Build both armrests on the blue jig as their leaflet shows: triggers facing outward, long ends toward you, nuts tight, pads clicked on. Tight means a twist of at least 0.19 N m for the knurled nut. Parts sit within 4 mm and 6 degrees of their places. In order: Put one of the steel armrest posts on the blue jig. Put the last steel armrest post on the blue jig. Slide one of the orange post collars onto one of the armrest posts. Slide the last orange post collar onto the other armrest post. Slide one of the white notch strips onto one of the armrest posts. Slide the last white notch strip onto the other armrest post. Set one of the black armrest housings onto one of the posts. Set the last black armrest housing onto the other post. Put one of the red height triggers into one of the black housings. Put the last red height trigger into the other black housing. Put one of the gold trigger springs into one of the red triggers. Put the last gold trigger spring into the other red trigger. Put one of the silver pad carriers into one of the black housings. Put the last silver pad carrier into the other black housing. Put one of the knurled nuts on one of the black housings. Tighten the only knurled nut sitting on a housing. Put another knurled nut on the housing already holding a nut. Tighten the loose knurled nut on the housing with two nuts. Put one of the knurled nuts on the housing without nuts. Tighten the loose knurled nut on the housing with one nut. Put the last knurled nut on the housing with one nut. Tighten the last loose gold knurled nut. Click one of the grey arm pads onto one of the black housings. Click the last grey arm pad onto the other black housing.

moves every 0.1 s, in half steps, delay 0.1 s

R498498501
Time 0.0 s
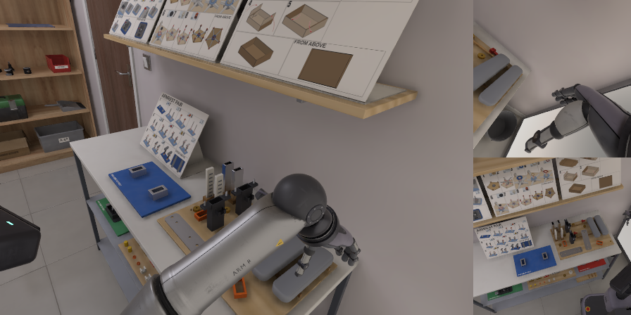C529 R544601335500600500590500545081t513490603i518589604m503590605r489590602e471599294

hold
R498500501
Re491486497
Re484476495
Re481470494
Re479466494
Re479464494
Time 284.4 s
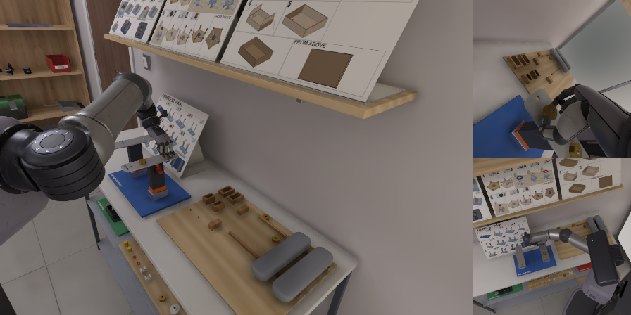C529 R443624470500600500575500434012t515523591i514555592m505538553r492536547e438549418

R499498498500394500500t499496501i500503500
R501496497502368499500t499495501i500504500
R499496496500356500500t499497500
R499496496500352500500m500499503r500499503
R497498497499352498500m500499506r500498505
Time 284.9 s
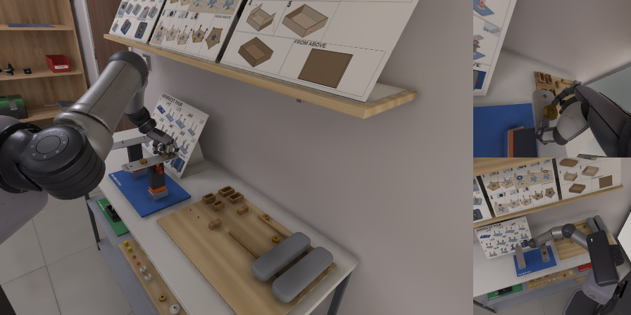C529 R444624471500600500600500505019t514517591i514560592m505538553r492536547e442533412

R497498497500352500500m500499506r500498505e548438453
R495500497498352501500m500500505r500499505
R494500496498350501500m500500504r500500504
R494500496498350501500
R494500496500350500500
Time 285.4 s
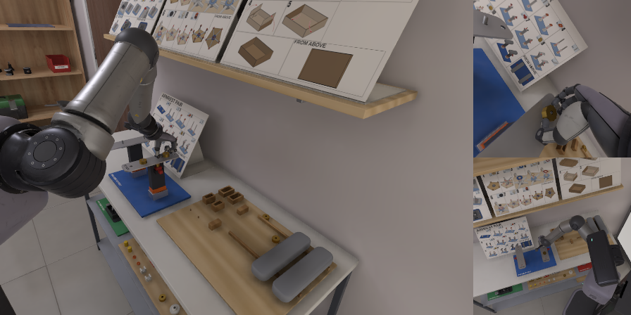C529 R444624471500600500548500587019t514517591i514561592m505537561r492534555e453524403

R497498497500350500500
R497500497500352500500
R499498498500352500500
R501500497500352500500e518546522
R501500497500352500500
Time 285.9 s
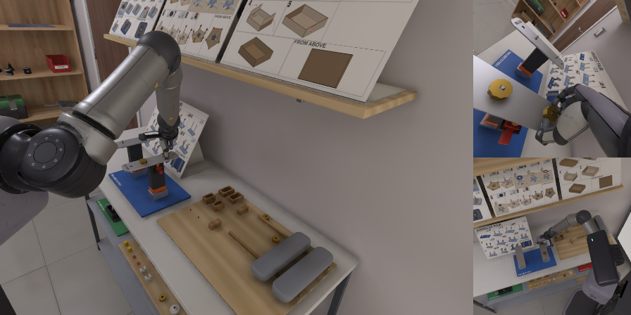C529 R443624471500600500442500581019t514517591i514561592m505537562r492534555e463528402

R501500497500352500500
R499498496500358500500
R501498496498396501500
hold
hold
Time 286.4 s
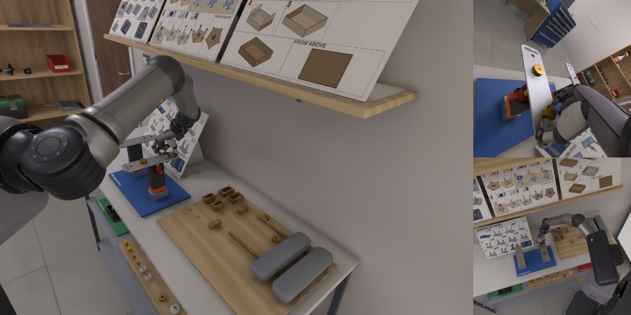C529 R443624471500600500401500515019t514517591i514561592m505537562r492534555e461541409

R497498497500492500500
R497498497
hold
Rt500505500i500495500
R497498499499504498500
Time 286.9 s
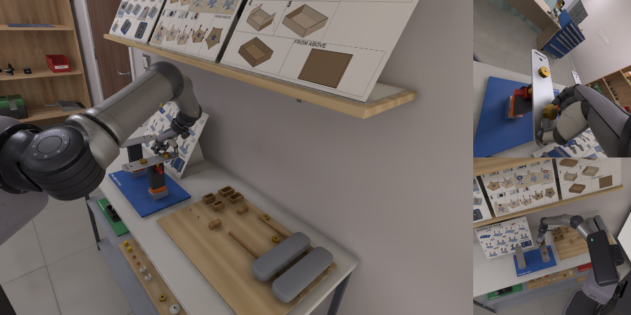C529 R443624471500600500400500508019t514518591i514560592m505537562r492534555e461542410

R497498499499506498500t500505500i500495500
R497498499500510500500i500494500
R497498499500512500500t500499499i500498499
R499498498500516500500t500502498i501496497m500500499r500500499
R499498498500526500500t501506497i502494496m500500497r500500497
